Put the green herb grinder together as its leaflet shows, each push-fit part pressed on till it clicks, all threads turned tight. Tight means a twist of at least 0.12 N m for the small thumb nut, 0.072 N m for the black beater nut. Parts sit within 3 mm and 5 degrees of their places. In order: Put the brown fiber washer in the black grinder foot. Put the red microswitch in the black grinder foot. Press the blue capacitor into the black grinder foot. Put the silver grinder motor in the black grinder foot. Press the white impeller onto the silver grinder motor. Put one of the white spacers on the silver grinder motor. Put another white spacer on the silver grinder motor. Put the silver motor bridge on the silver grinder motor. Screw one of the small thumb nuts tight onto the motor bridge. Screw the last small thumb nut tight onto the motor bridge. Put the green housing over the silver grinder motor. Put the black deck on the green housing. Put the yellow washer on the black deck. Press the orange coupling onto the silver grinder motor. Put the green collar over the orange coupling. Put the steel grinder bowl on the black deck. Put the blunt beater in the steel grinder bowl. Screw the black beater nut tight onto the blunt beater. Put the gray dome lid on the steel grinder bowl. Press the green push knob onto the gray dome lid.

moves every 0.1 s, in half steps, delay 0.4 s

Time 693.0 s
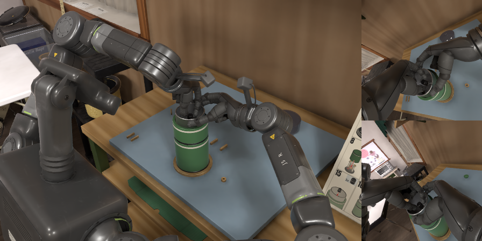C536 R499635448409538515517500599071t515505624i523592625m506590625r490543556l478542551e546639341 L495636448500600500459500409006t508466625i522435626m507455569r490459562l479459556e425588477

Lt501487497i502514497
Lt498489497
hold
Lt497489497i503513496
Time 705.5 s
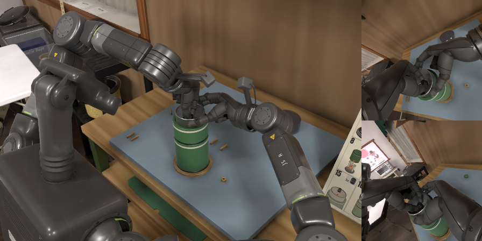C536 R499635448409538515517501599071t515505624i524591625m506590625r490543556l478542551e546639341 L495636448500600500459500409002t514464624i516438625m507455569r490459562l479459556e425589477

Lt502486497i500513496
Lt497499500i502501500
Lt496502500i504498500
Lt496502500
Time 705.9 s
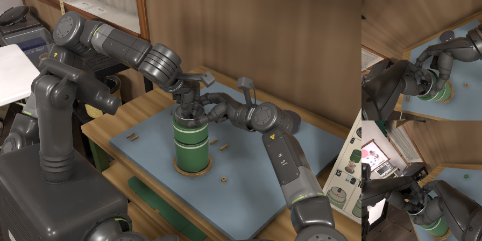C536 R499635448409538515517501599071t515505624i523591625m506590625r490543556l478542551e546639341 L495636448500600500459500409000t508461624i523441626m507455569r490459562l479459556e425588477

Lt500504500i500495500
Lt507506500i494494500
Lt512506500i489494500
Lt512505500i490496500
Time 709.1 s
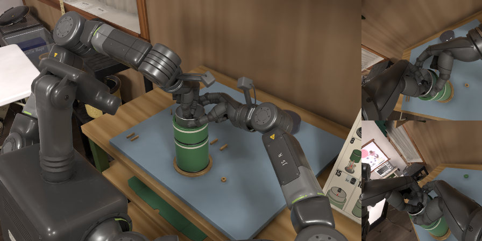C536 R499635448409538515517501599071t515505624i524591625m506590625r490543556l478542551e546639341 L495636448500600500459500409002t516464624i515438625m507455569r490459562l479459556e425589477

Lt498488496
Li503513496
Lt498488496
hold
Lt497502500i501499500
Lt496505500i502496500
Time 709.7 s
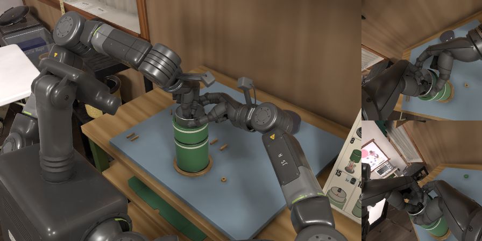C536 R499635448409538515517501599071t515505624i524591625m506590625r490543556l478542551e546639341 L495636448500600500459500409002t515463624i517438626m507455569r490459562l479459556e425588477

hold
Lt500503500i499497500
Lt504502500i497499500
Lt505501500i495499500
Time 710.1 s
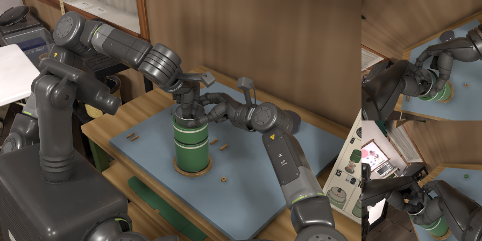C536 R499635448409538515517501599071t515505624i524591625m506590625r490543556l478542551e546639341 L495636448500600500459500409004t513465625i518437626m507455569r490459562l479459556e425588477

Lt504499500i497501500
Lt502496499i499504499
Lt501490498i501510498
Lt501486497i502514497
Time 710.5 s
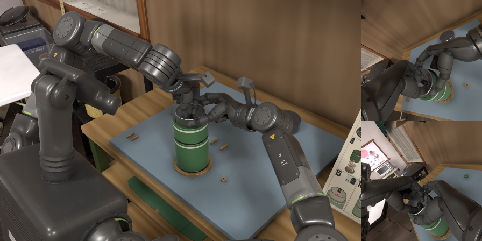C536 R499635448409538515517501599071t515505624i524591625m506590625r490543556l478542551e546639341 L495636448500600500459500409010t515469624i516433626m507455569r490459562l479459556e425589477

Lt498488497i502513497
hold
hold
Lt498489497
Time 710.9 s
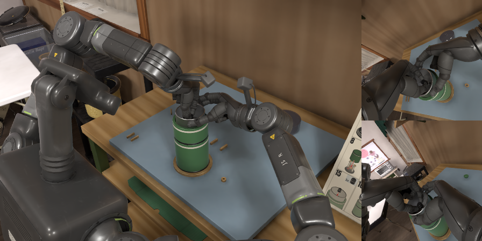C536 R499635448409538515517501599071t515505624i524591625m506590625r490543556l478542551e546639341 L495636448500600500459500409003t517464624i515437625m507455569r490459562l479459556e425589477

hold
hold
Li503513496
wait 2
Lt499501500i501500500
Lt498504500i500497500
Lt498505500i500496500
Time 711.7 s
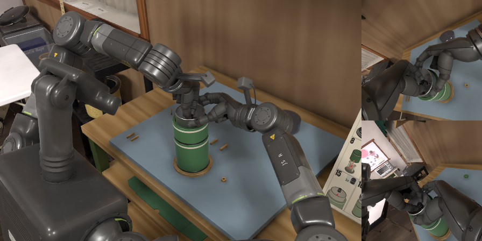C536 R499635448409538515517501599071t515505624i524591625m506590625r490543556l478542551e546639341 L495636448500600500459500409002t515463625i516438626m507455569r490459562l479459556e425588477

Lt500504500
Li499498500
Lt503501500i498499500
hold
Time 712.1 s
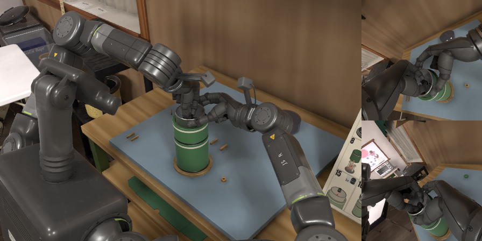C536 R499635448409538515517501599071t515505624i524591625m506590625r490543556l478542551e546639341 L495636448500600500459500409006t514466625i517436626m507455569r490459562l479459556e425589477

Lt502497499i499503499
Lt501492498i501508498
Lt501487497i502513497
Lt500487497i502513497
Lt498489497
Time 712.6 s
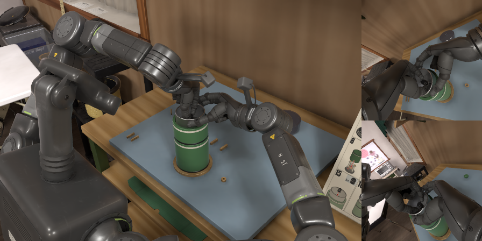C536 R499635448409538515517501599071t515505624i524591625m506590625r490543556l478542551e546639341 L495636448500600500459500409009t516468624i515434625m507455569r490459562l479459556e425589477

hold
Li502512497
Lt498489497
Ri498489501m501492500
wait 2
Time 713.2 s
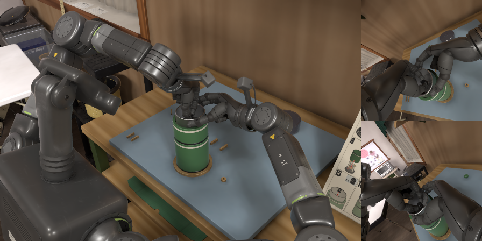C536 R499635448409538515517501599071t515505624i524591625m506590625r490543556l478542551e546639341 L495636448500600500459500409002t516464624i516438625m507455569r490459562l479459556e425589477

hold
hold
Lt501493498i501508498
Lt500501499i500500499
Lt500505500i500496500
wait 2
Li499499500
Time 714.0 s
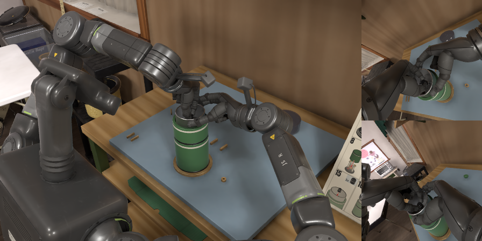C536 R499635448409538516517500599071t515505624i523591626m506590625r490543556l478542551e546639341 L495636448500600500459500409003t516464624i516437626m507455569r490459562l479459556e425588477

Lt500501500
Li500501500
Lt500502500i500501500m500501503r500500502l500500501
Li500502500m499501504l500500502
Lt499503500i499501500m499501504r500500502
L498498502t500502500i500501500r500500502l500501501
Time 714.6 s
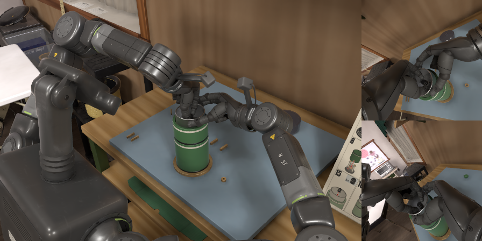C536 R499635448409538516517500599071t515505624i523591626m506590625r490543556l478542551e546639341 L495636448500600500459500409009t515469624i516434626m507455569r490459562l479459556e425589477

Li500501500l500501501
L498500504r500501501
Lr500501501
Ll501501501
hold
